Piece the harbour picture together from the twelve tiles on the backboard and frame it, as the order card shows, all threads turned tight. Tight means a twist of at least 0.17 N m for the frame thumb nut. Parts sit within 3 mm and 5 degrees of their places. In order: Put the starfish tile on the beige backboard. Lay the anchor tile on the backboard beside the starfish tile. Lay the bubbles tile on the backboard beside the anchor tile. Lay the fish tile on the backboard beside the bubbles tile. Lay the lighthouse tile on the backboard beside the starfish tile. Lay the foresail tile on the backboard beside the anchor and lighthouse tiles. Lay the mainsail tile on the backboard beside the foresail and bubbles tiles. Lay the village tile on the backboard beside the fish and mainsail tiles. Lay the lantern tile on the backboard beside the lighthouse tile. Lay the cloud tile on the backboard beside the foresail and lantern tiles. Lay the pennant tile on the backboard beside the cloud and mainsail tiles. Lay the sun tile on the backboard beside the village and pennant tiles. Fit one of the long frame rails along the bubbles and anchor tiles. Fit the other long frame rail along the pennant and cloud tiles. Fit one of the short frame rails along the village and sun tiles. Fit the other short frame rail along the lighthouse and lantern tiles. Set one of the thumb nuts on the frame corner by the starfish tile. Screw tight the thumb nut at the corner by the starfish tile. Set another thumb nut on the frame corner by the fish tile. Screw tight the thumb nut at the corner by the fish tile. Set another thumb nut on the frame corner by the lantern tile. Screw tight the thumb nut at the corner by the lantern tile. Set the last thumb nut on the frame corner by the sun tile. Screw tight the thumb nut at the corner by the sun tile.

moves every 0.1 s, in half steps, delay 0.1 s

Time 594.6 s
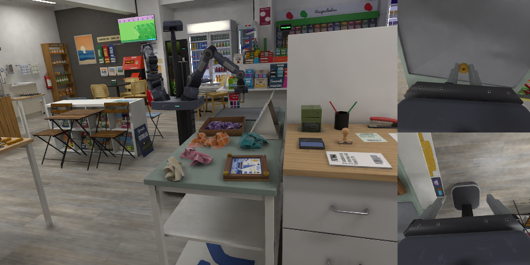C517 R406576807500600500404500529110e384495879 L580619827500600499598500479023e520511842

B534493504
B537493504
B539492504
B542491504
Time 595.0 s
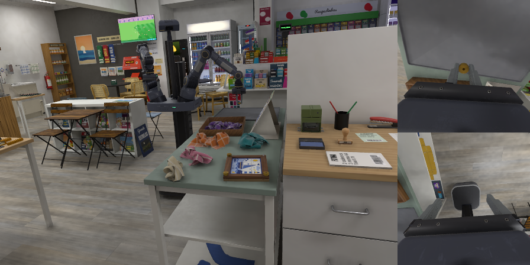C517 R399576793500600500404500528110e377495865 L574619814500600499598500480023e514511829

B546490505
B549490505
B552489506
B553489506
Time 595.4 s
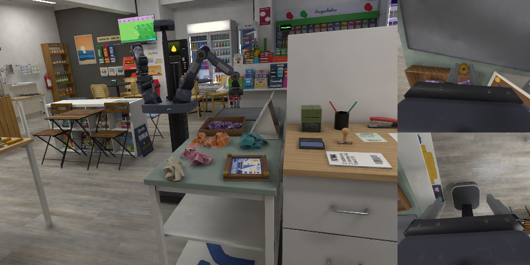C517 R391576774500600500404500527110e367495845 L565619798500600499598500481023e505511812

B555489506
B559488506
B561487506
B563487507
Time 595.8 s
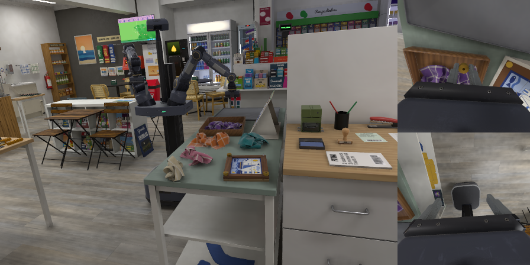C517 R382576751500600500403500525110e357495822 L555619779500600499599500483023e495511791

B564487507
B565486507
B569485507
B570486507
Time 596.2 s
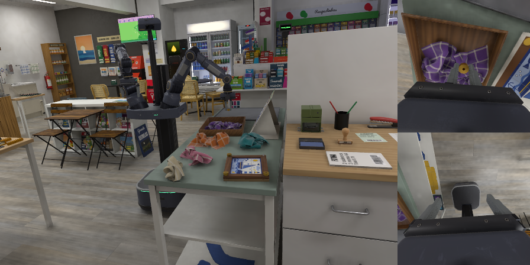C517 R373576728500600500403500523110e348495802 L546619759500600499599500485023e487511774

B571486507
B572485508
B573485508
L498496503 B575485508
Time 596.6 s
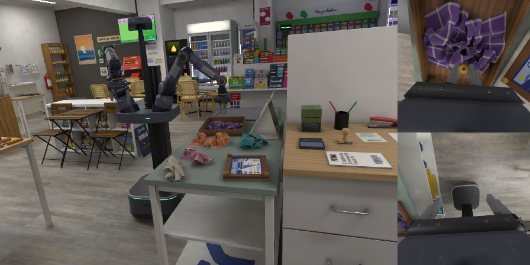C517 R361576696500600500402500521110e333495766 L533619731500600499599500487023e472511741

B575485508
B576484508
B575484508
B577484508
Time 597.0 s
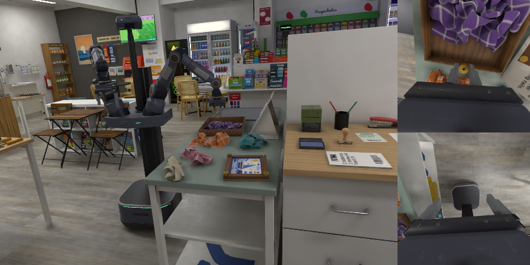C517 R350576665500600500402500518110e321495734 L522618704500600499599500490023e461511713

B577484509
B577484508
B577484508
B578484508
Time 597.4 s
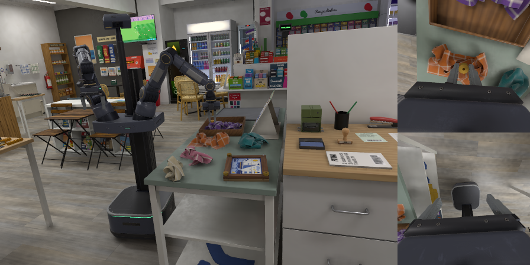C517 R341576634500600500401500516110e309495702 L511618677500600499600500492023e450511684

B577484509
B577485508
B575485508
B574485508
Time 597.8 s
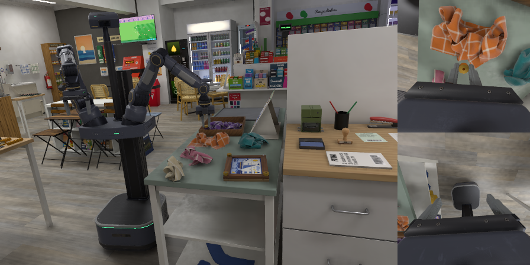C517 R332576602500600500401500514110e299495670 L501618649500600500600500494023e440511656

B574484508
B571485507
B570486507
B569486508
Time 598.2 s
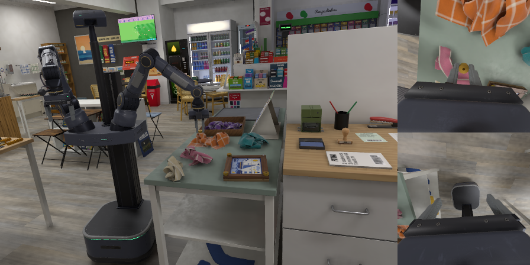C517 R324576573500600500401500511110e290495639 L492618624500600499600500497023e431511628

B567486507
B565486507
B564487507
B562487507
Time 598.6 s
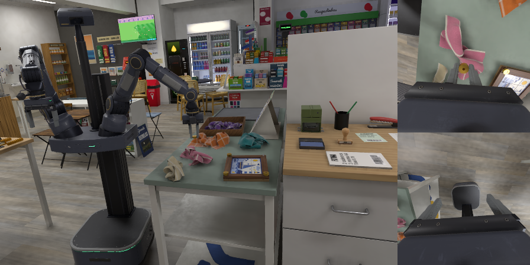C517 R318576548500600500400500509110e283495618 L485618603500600499600500499023e425511609

B560488506
B557488506
B555489506
B552489506
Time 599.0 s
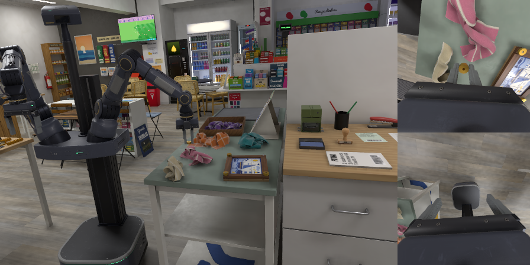C517 R312576521500600500400500507110e275495586 L478618578500600499600500501023e417511580

B549490505
B546490505
B544491505
B543491505
